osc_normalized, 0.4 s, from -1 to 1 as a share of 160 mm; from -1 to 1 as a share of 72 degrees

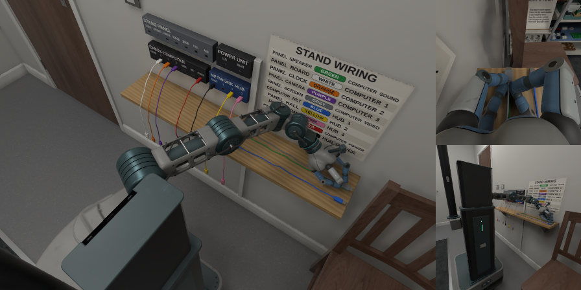R -454 -609 798, -79 0 -62, 44 70 -56, 9, tips 0 -14 157, 21 0 125, 0 14 159, -14 0 159. Base. Camera -399 66 1693, 35 -50 -80, -82 -58 0

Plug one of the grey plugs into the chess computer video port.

[-0.001, -0.003, 0.068, 0.000, 0.003, 0.028, 1.00, 0.000, 0.000, 0.000, 0.000, 0.000, 0.000, 0.000, 0.000, 0.000, 0.000, 0.000, 0.000, 0.000, 0.000, 0.000]
